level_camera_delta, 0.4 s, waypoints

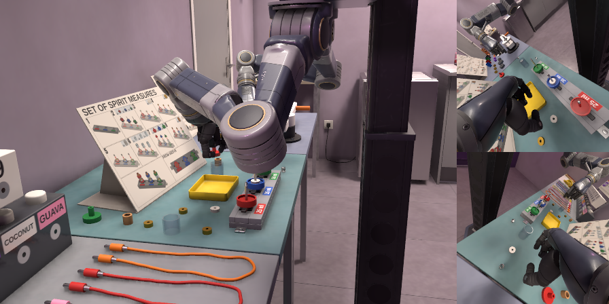R 74 331 1430, 7 100 -1, -10 0 -100, 20, tips 16 22 106, 17 71 107, 6 44 74, -10 41 66, -22 39 60. L -41 306 1004, 7 100 -3, -44 0 -90, 17, tips 17 -24 107, 17 -69 108, 6 -43 74, -10 -40 66, -22 -39 60. Base. Camera 447, -1 28 96, 100 4 0

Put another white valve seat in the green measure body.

R531586463500461497499t501501501i500501500m500500499r500500500l500500500 L410495446501453506499t500500500i500500500m500500500r500501501l500500500 B500500500
